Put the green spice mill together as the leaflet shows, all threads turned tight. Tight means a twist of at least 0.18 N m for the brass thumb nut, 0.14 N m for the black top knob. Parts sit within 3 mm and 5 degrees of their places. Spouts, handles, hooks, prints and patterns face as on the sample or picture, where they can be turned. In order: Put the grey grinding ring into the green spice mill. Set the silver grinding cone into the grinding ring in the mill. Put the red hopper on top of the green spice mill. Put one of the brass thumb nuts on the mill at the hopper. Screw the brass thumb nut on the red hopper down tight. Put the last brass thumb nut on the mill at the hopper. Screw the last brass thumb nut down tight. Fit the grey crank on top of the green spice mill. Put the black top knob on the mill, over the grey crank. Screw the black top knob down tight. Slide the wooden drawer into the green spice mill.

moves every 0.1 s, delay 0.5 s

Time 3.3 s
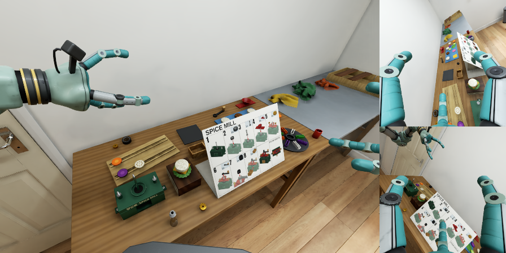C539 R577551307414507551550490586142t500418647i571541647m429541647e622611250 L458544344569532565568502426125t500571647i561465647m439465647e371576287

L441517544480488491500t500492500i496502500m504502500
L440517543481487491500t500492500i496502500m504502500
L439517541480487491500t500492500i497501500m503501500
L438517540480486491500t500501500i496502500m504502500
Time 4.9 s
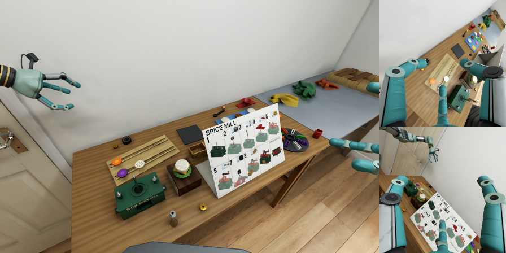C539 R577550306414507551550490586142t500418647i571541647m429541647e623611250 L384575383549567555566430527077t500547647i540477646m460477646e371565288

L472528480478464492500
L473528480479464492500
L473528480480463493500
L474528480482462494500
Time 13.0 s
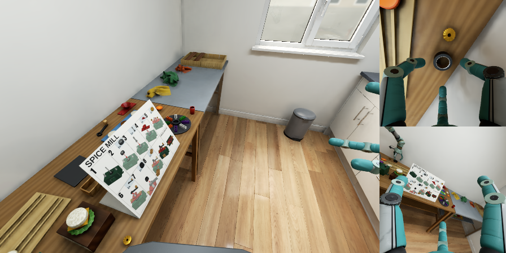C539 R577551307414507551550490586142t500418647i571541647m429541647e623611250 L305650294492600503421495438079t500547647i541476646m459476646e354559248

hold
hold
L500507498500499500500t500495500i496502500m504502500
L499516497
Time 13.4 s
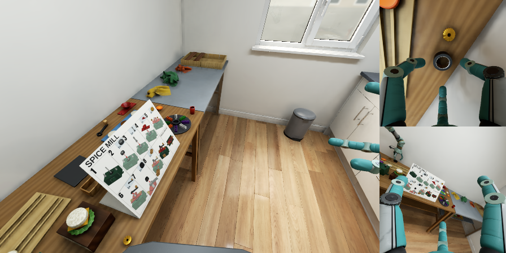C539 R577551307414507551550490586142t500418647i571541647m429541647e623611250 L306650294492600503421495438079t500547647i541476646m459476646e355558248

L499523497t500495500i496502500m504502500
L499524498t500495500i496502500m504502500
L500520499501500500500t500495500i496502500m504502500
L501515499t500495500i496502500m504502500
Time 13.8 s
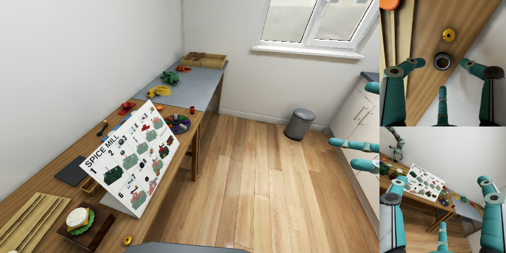C539 R577551307414507551550490586142t500418647i571541647m429541647e623611250 L305650294491600503422495438077t500546647i541477646m459477646e354559248

L501507499t500495500i496502500m504503500
L501502499500500500500t500495500i496503500m504503500
Lt500495500i496503500m504503500
Lt500495500i496503500m504502500
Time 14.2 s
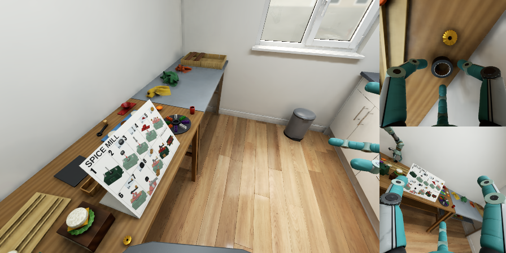C539 R577551307414507551550490586142t500418647i571541647m429541647e623611250 L305659293492600503422495438066t500540647i536479646m464479646e355566250

Lt500495500i496502500m504502500
Lt500499500i496502500m504502500
Lt500501500i496502500m504502500
Li501500500m504502500
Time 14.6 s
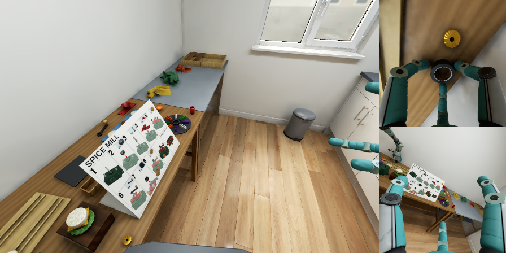C539 R577550307414507551550490586142t500418647i571541647m429541647e623611250 L305661293492600503422496437054t500533647i531482646m469482646e356568251

Lt500493498i494504498m506504498
Lt500487496i486508495m513507495
Lt500482493i480511491m519511491
L501498498t500484494
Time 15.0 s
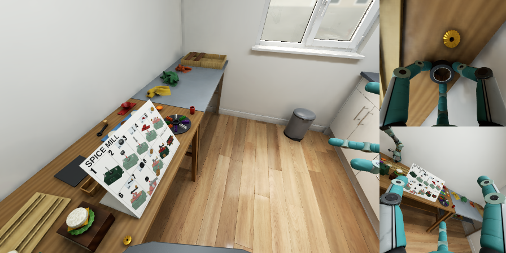C539 R577551307414507551550490586142t500418647i571541647m429541647e623611250 L305661293492600503422496437048t500531647i528484647m472484647e356568251

Li481511492
L502496498
L503484498
L505470500501502500500
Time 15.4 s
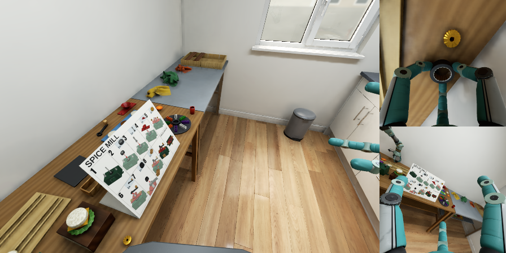C539 R577550307414507551550490586142t500418647i571541647m429541647e623611250 L305661293492600503422496438044t500529646i527485646m475485646e356568251

L511457508502508501500
L520453519504514502500
L526452535505519502500
L529452548506521503500
L530454558506522503500
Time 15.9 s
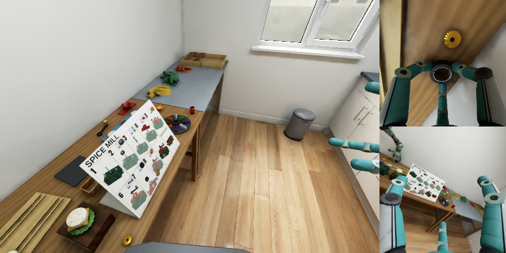C539 R577550307414507551550490586142t500418647i571541647m429541647e623611250 L305659293492600503422496438043t500529646i526485646m475485646e355564249

L529457562506522504500
L529460564506522504500
L528461564506521505500
L527462565505520505500
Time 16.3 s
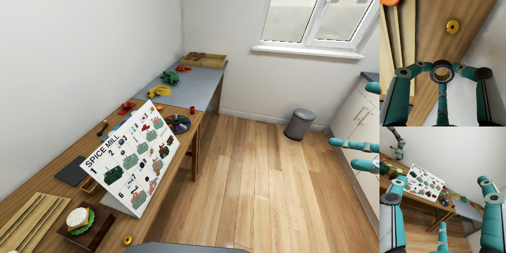C539 R577550307414507551550490586142t500418647i571541647m429541647e623611250 L311644301491599509413496451043t500529646i526485646m475485646e354552246

L527463565505520506500
L527464567505519506500
L528465567505519507500
L532466566505518507500
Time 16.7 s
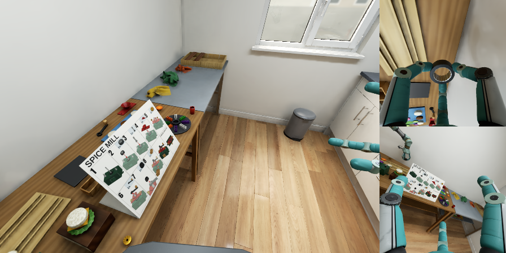C539 R577551307414507551550490586142t500418647i571541647m429541647e623611250 L321630323490598518403495476043t500529646i526485646m475485646e355558250

L537466563504517507500
L546468555504515506500
L553469544504514506500e517490533
L563473521504512506500e504491510
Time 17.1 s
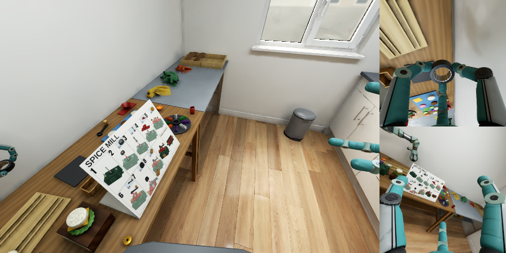C539 R577550307414507551550490586142t500418647i571541647m429541647e623611250 L330618346489596526401489498043t500529646i527485646m475485646e360569267

L570476499503511505500e495495492
L575479481503510504500
L575481472502510504500
L574481468502509504500i481510492m518510492
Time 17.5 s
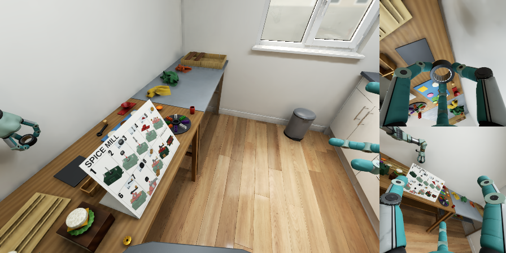C539 R577551307414507551550490586142t500418647i571541647m429541647e623611250 L343607368488594532403482518043t500529646i527485646m475485646e368568283

L572480466502509504500
L570480463502509504500
L567480460502509504500
L559481461501508503500
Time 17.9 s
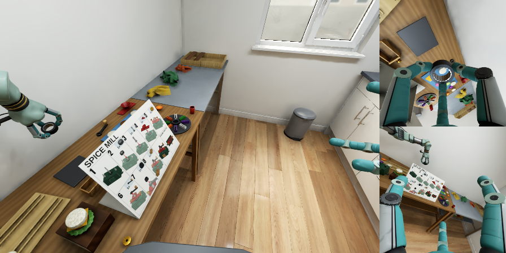C539 R577550306414507551550490586142t500418647i571541647m429541647e623610250 L367599369486592538408474529043t500529646i527485646m475485646e365566279

L550483464501507503500
L536487470500505502500e503488507
L524491475500504501500
L512495484
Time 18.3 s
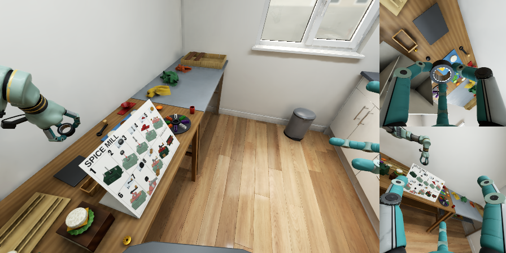C539 R577550307414507551550490586142t500418647i571541647m429541647e623610250 L392593358485590542413468538043t500529646i526484646m475485646e364563278

hold
hold
L500498499
hold
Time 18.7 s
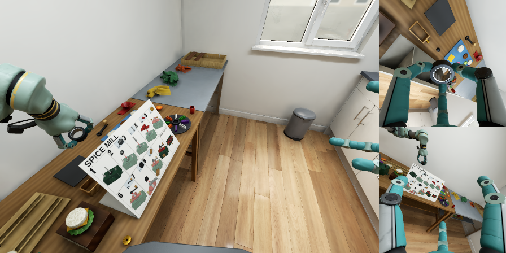C539 R577551307414507551550490586142t500418647i571541647m429541647e622610250 L408588346485588544418464544043t500529646i526484646m475485646e365560280

hold
B499499506
B498497516
B496494529
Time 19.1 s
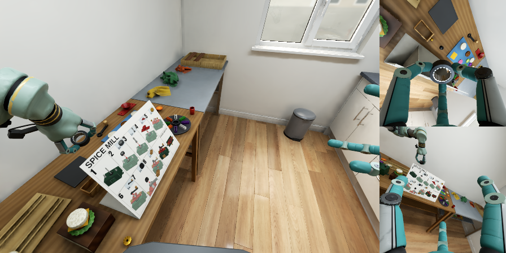C539 R577552307414507551550490586142t500418647i571541647m429541647e622611250 L410589344486589544419464546043t500529646i526484646m475485646e365561279

B494491541
B493489552
B492487562
B491485569
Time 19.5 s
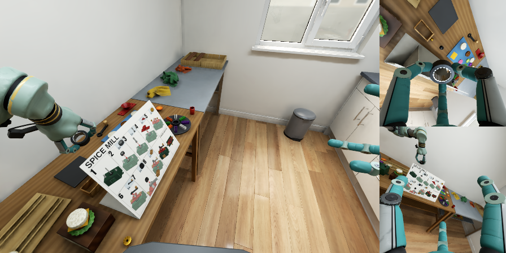C539 R577552307414507551550490586142t500418647i571541647m429541647e622611250 L410589344486589544419464546043t500529646i526484646m475485646e364561278

B490483576
B489482581
B489482584
B489482584
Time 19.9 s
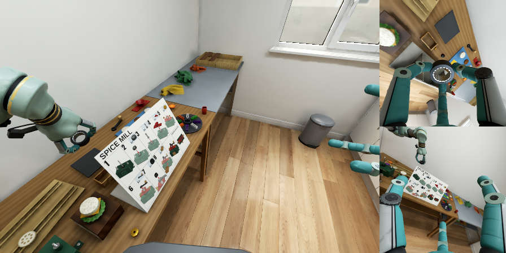C539 R577551306414507551550490586142t500418647i571541647m429541647e622611252 L410588344486589544418464546043t500529646i526484646m475485646e364561276

B490482583
Li480509492 B490483580
B490484575
B491486569
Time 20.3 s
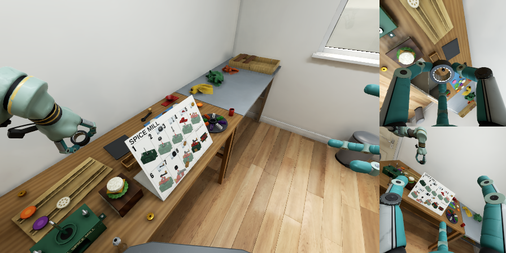C539 R577551307414507550550490586142t500418647i571541647m429541647e622611252 L410589344486589544418464546043t500529646i526484646m475485646e364561275

B492487561
B493489551
B494491539
B496494528
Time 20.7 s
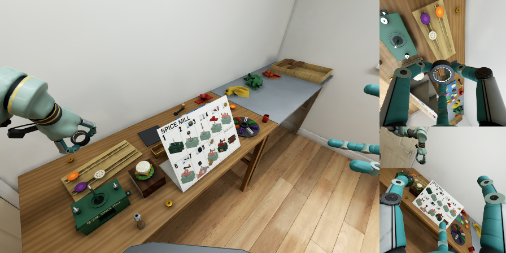C539 R577551307414507550550490586142t500418647i571541647m429541647e622611252 L410588344486589544418464546043t500528646i526484646m475485646e364561276

B498497515
hold
hold
hold
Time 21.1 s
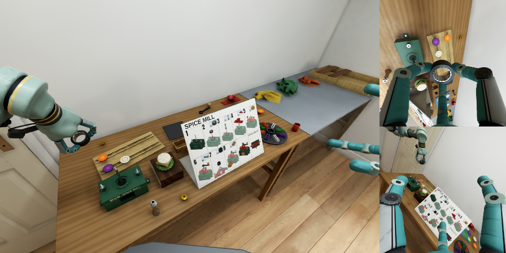C539 R577551307414507550550490586142t500418647i571541647m429541647e622611251 L410588344486589544419464546043t500528646i526484646m475485646e364561278

hold
hold
hold
hold
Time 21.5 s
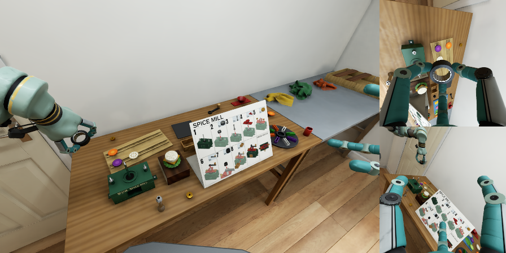C539 R577552307414507550550490586142t500418647i571541647m429541647e622611250 L410588344486589544419464546043t500528646i526484646m475485646e364561280

hold
hold
L513511501500506501500
L528523503499513503500
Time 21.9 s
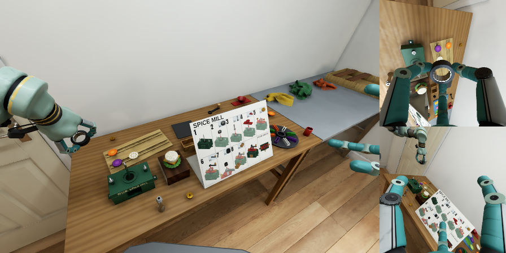C539 R577551307414507551550490586142t500418647i571541647m429541647e622611249 L410589344486589544419464546043t500528646i526484646m475485646e365561279

L543538505495521503500
L550544507490525503500
L551545508480527499500
L546545508473526497500
L532550507472522496500
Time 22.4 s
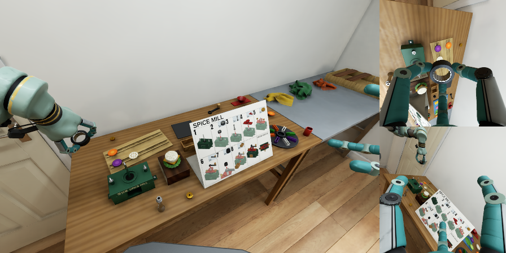C539 R577551307414507551550490586142t500418647i571541647m429541647e622611249 L412590344487589545420464548043t500528646i526484646m475485646e366562281

L518557504477518497500
L507561500486511498500i481511492m519509492
L502557498
L499549498
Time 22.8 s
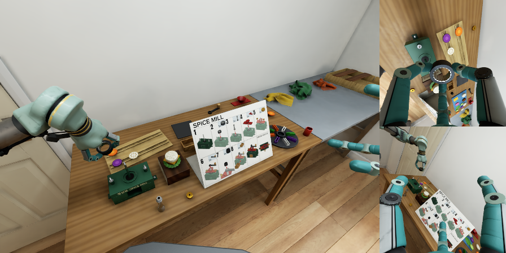C539 R577552307414507551550490586142t500418647i571541647m429541647e622611250 L429606347497594533439472574043t500528646i526484646m475485646e375570293

L499540498
L499525499
R500499499 L500511499
hold
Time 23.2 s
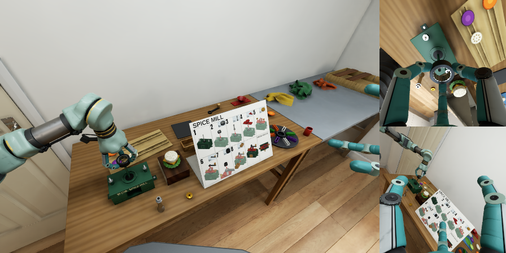C539 R577552306414507551550490586142t500418647i571541647m429541647e622611249 L436626347504600507455495589043t500528646i526484646m475485646e381578297

hold
hold
hold
hold
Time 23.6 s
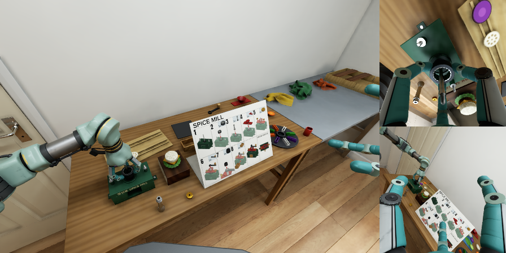C539 R577551306414507551550490586142t500418647i571541647m429541647e622611249 L436639347504600507455496589043t500528646i527484646m475484646e382584295

L499498499
hold
L499498499
Li480509491m518510492
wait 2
L499498497
L499498496
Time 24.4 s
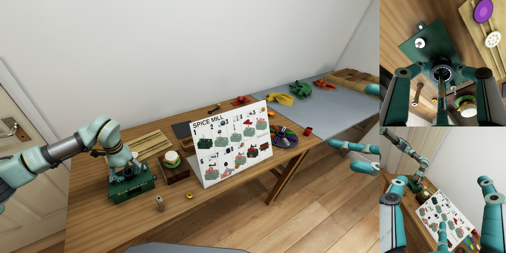C539 R577551306414507551550490586142t500418647i571541647m429541647e622611249 L436640347504600507455495589043t500528646i527484646m475484646e381584295

L499501496
L500504498
L500506499
L500505499
